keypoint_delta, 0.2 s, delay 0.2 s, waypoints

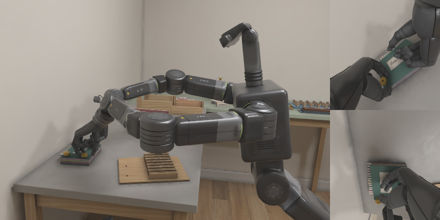R -323 410 1139, -66 33 -68, 23 95 23, 13, tips 15 33 124, 23 61 125, 6 61 125, -10 40 66, -21 39 60. L -278 430 1060, -1 100 0, 99 1 -17, 28, tips 15 -27 124, 24 -66 125, 6 -73 126, -10 -40 66, -22 -39 59. Base. Camera 477, 1 23 97, 100 -4 0

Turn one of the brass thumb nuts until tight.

R500515501500490497502505500t500500500i500500500m501515502r500500500l500499500 L490501507499500499508501498t500500500i500500501m501507498r500500500l500500500 B500500500
